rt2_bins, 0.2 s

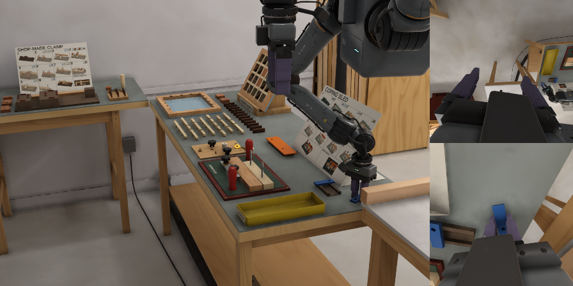R -12 -126 13, 0 0 -100, -64 76 0, 23. L 371 466 593, 0 0 -100, 0 -100 0, 94. Base. Camera 540 1539 883, -3 -93 -36, -100 4 -2

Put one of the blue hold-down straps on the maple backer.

0 131 128 143 128 128 121 255 128 128 128 128 128 128 0 128 128 128
